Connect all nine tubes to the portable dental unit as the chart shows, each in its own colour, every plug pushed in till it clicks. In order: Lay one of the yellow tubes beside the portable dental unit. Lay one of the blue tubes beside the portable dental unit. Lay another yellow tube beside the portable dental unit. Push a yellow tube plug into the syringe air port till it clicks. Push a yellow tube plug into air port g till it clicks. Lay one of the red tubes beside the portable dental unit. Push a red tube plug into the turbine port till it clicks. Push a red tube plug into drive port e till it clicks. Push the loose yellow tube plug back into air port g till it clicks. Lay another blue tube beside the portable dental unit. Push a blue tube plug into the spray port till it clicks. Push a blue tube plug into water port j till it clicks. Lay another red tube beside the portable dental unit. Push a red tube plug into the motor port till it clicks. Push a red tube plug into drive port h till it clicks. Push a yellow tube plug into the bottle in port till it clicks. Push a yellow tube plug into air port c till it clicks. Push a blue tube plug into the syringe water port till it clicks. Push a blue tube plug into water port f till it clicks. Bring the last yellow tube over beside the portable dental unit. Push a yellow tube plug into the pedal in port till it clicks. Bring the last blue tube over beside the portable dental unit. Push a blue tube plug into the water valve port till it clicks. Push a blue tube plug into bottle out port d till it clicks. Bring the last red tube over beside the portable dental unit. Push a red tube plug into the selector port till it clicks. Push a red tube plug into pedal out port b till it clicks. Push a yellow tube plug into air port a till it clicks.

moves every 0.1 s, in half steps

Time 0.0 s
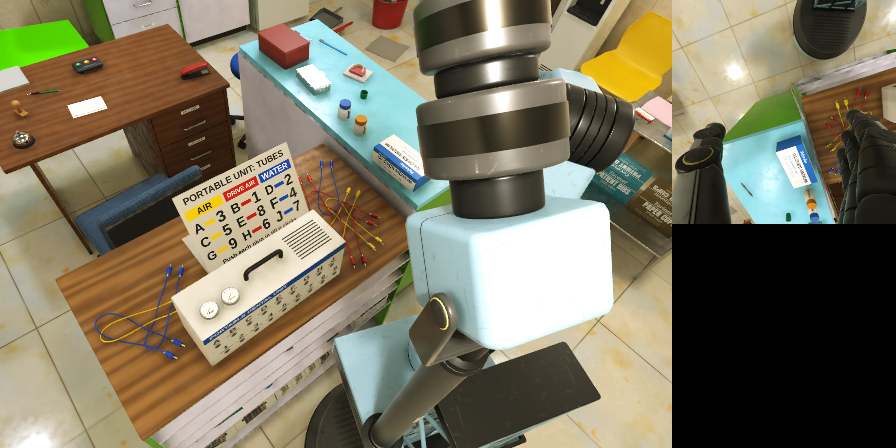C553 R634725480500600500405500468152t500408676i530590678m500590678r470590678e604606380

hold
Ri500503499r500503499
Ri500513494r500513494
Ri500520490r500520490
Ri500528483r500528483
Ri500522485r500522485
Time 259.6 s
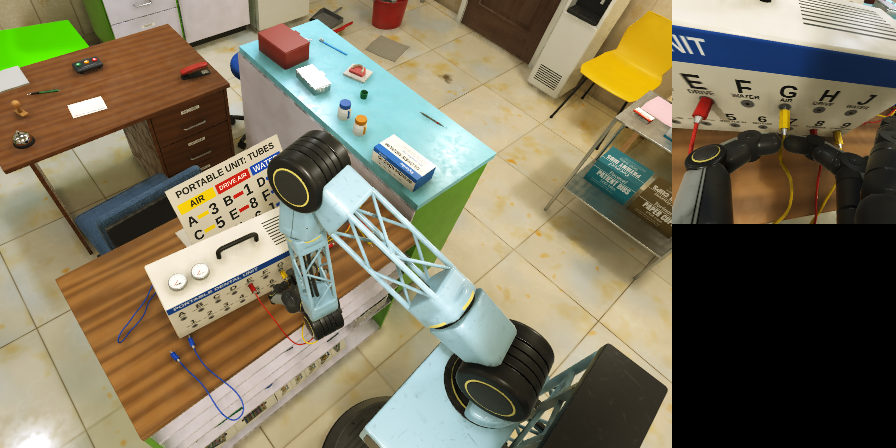C553 R490798413464561570585489552002t500485657i530623659m500510658r470618662e501643383

R500500500t500499502i500502498m500504503r500506494
R497500506m500503502
R493500510t500501501m500500501
R492498511t500505500m500495500
R495496509t500506500
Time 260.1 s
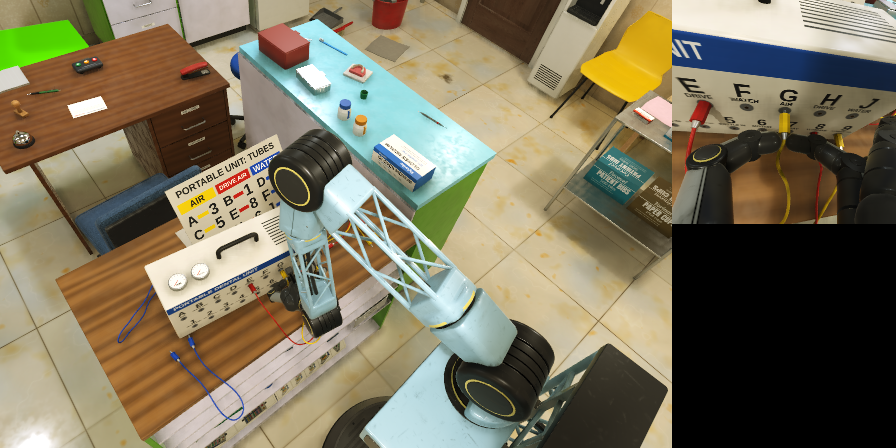C553 R489797414464561570585489552004t500485659i530622659m500512660r470619662e501642384

R492496511t500503498m500497498
R490500516t500509494i500499500m500487493r500503498
R489500517t500515490i500496504m500479487r500499501
R489500517t500517489i500493506m500477487r500495504
Ri500493505r500492506
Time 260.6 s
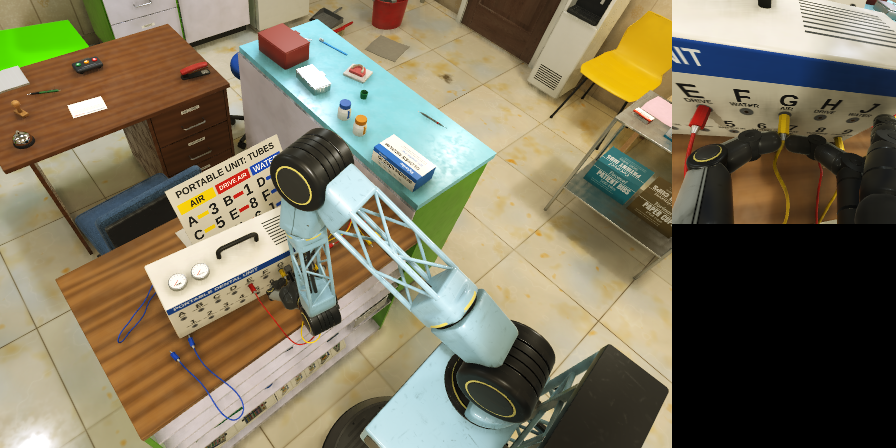C553 R488797415464561570584489552003t500484660i530616664m500511658r470617664e502642384

R492502514i500493505r500492506
Ri500493505r500494504
Ri500493505r500494504
hold
R493500513i500498501r500495503
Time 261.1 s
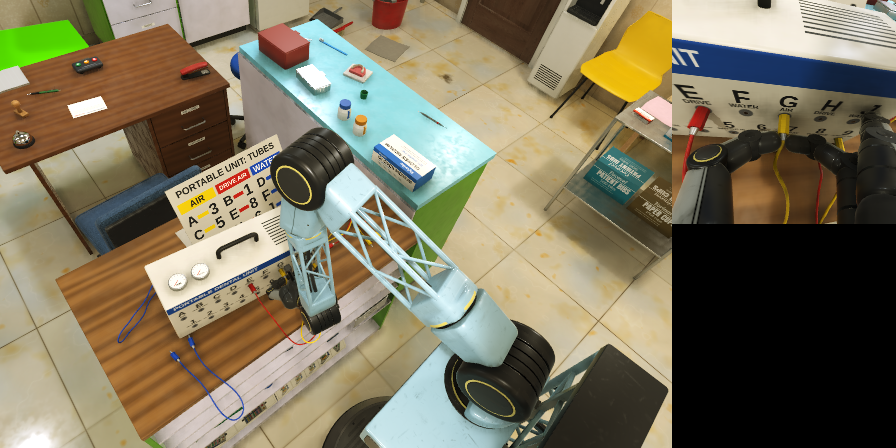C553 R488797415464561570584489553003t500484660i530606671m500511658r470607670e502642384

R493500516
R492498517
R493498519i500498501r500496502
Ri500496502
R492500517
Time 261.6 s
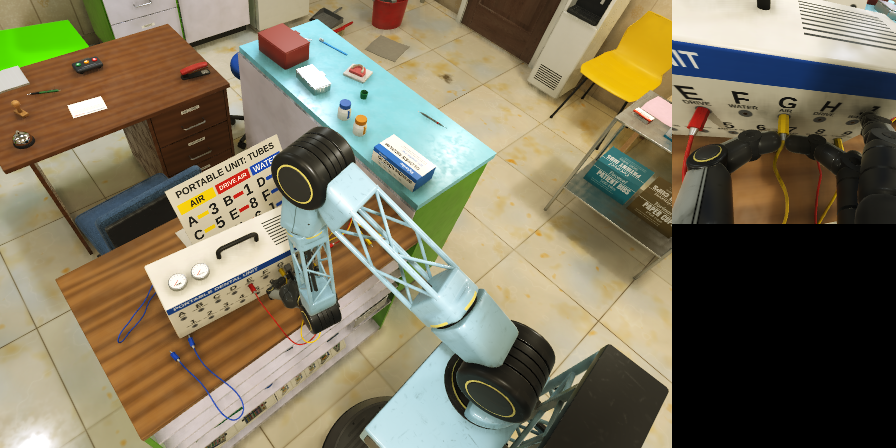C553 R488797416464562570584489553004t500484660i530604672m500511658r470602674e502641384

Ri500496502r500497502
Ri500495502r500497502
Ri500496502r500497501
R495502509t500512491i500503498m500485492r500505497
R499500501t500501496i500513492m500499499r500518488
R506498494t500493499i500512492m500509502r500520487
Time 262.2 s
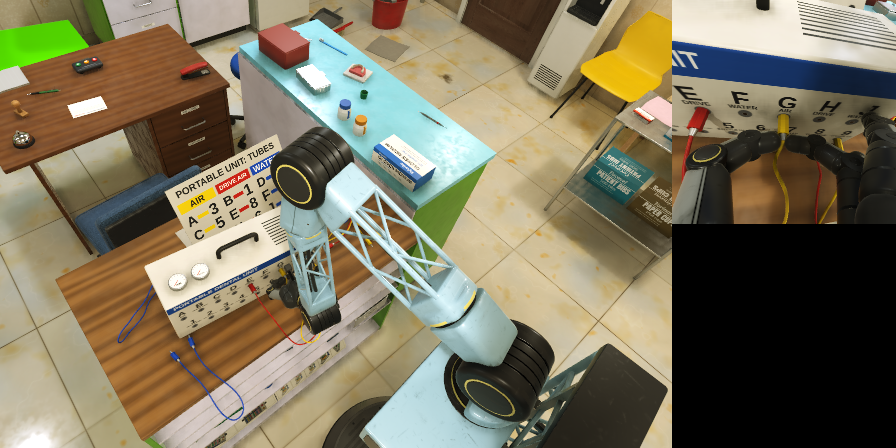C553 R488797416464561571585489552004t500483659i530610668m500511658r470610669e502641384

R510494487t500492499i500516489m500512503r500516489
R511474480t500491499i500513490r500511491
R504454476t500496500m500505501
R487446468497494497500m500501500r500504496
R471450458493486493500r500502498
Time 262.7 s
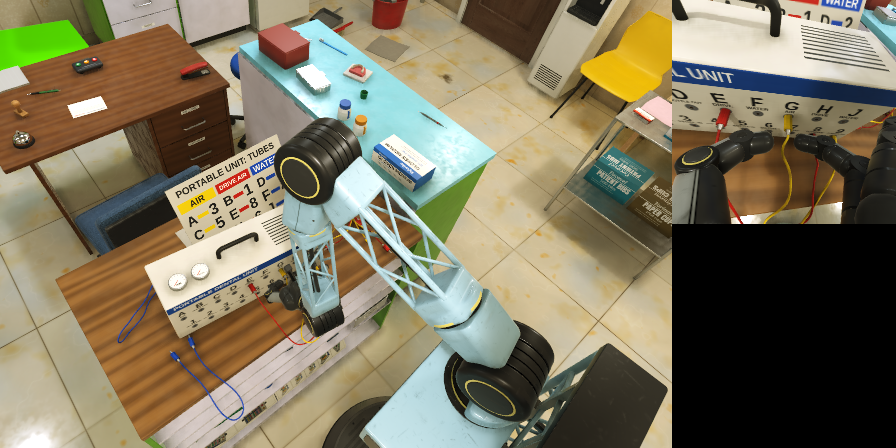C553 R488787409463563568583489555023t500476658i530624657m500522660r470624657e504632380

R451456447488478489500e520422450
R435460438487474488500e522420443
R425458439486472486500e527422443
R423458448487470485500
R421456458488468483500
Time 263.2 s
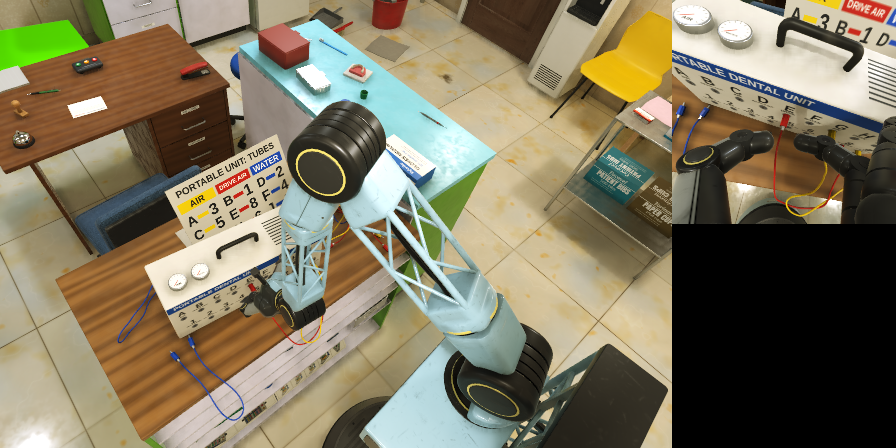C553 R469776393456575550564487576023t500476658i530625657m500522660r470624657e510612365

R420456459490468482500
R419456461490468482500
R419458463491468483500
R420464470493466485500
R422470475494466486500
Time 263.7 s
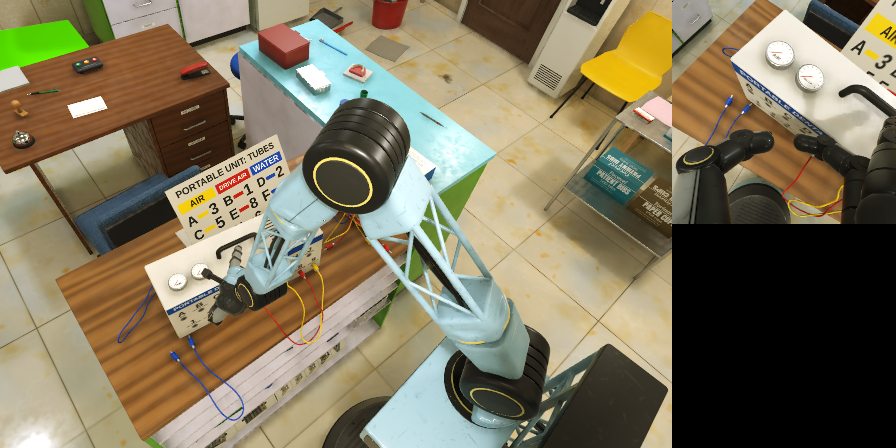C553 R447765382456584531535485592023t500476658i530625657m500522660r470624657e516600351

R423476479497466486500
R425480483500466486500
R426486487501466484500
R428492491501468484500
R428496494503468486500
